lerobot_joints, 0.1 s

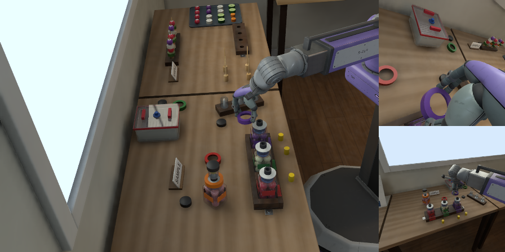R joints -10 97 63 -31 -89 77, 632 21 157, -2 9 -100, 37 -92 -10, 50, tips 15 13 123, 24 77 123, 6 79 123, -8 29 65, -17 31 57. Torso joints 684. Base. Camera 1130 1054 1071, -21 -74 -64, -93 34 -9
{"j1.pos": -10.5, "j2.pos": 96.7, "j3.pos": 63.3, "j4.pos": -30.6, "j5.pos": -89.3, "j6.pos": 77.5, "grip.pos": 54, "thumb_x.pos": 14.6, "thumb_y.pos": 12.6, "thumb_z.pos": 122.6, "index_x.pos": 24.0, "index_y.pos": 76.8, "index_z.pos": 123.2, "middle_x.pos": 6.3, "middle_y.pos": 78.5, "middle_z.pos": 122.6, "ring_x.pos": -8.1, "ring_y.pos": 28.7, "ring_z.pos": 64.6, "little_x.pos": -17.1, "little_y.pos": 31.2, "little_z.pos": 56.9, "t1.pos": 684.1, "forward.pos": 0.0, "left.pos": 0.0, "turn_left.pos": 0.0}

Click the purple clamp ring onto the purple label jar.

{"j1.pos": -12.5, "j2.pos": 97.2, "j3.pos": 48.1, "j4.pos": -30.6, "j5.pos": -95.6, "j6.pos": 86.4, "grip.pos": 38, "thumb_x.pos": 17.1, "thumb_y.pos": 42.8, "thumb_z.pos": 115.1, "index_x.pos": 21.7, "index_y.pos": 57.1, "index_z.pos": 120.0, "middle_x.pos": 6.1, "middle_y.pos": 62.7, "middle_z.pos": 118.6, "ring_x.pos": -8.6, "ring_y.pos": 29.0, "ring_z.pos": 63.3, "little_x.pos": -16.2, "little_y.pos": 30.9, "little_z.pos": 58.5, "t1.pos": 684.1, "forward.pos": 0.0, "left.pos": 0.0, "turn_left.pos": 0.0}
